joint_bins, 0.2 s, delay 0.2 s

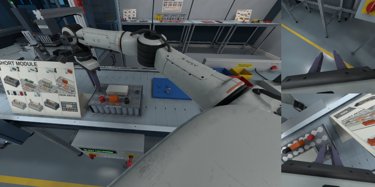R joints 97 5 -94 42 -83 93 -67, 612 -88 980, 0 0 -100, 97 23 0, 22. L joints -38 55 -35 101 125 31 -70, 234 359 585, 64 0 -77, 0 -100 0, 44. Torso joints 359. Base. Head -36 45. Camera 136 -48 1330, 57 -42 -71, -59 -81 0

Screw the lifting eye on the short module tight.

128 128 127 128 129 128 195 14 128 128 128 128 128 128 128 87 128 128 128 128 128 128
